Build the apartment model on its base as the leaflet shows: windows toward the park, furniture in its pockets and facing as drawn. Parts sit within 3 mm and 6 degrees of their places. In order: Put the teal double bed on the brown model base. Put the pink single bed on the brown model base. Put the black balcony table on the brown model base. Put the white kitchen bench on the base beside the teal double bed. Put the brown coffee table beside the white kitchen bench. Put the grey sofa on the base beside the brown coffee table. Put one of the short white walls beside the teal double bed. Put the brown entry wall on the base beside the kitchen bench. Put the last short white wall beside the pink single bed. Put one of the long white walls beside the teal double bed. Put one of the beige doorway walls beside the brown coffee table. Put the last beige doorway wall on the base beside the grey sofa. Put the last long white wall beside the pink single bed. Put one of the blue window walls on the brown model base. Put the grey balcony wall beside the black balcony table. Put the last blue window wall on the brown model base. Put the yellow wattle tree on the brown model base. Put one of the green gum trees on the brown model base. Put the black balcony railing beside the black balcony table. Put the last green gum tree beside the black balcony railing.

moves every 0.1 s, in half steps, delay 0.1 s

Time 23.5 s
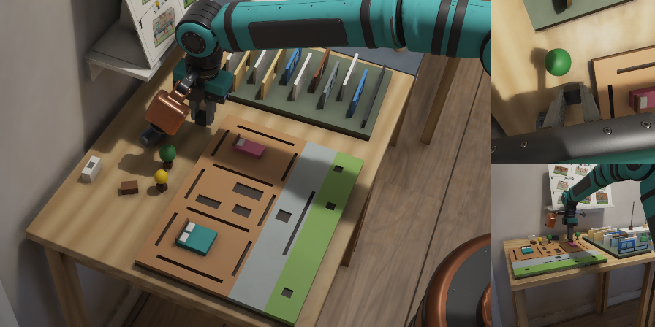C548 R495760508500600500592500462023

R512478489
hold
hold
hold
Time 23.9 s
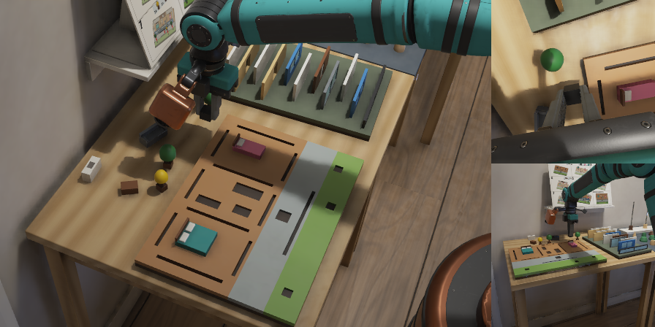C548 R497757507500600500592500462023

R514486483
R530476465
R550470435
R564474413
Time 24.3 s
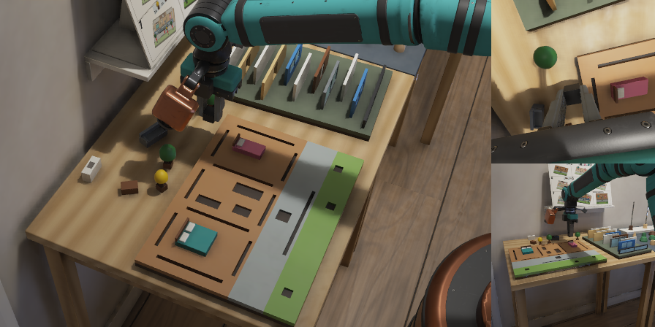C548 R501754502500600500592500462023

R571484395
R574490389
R573496384
R573502384
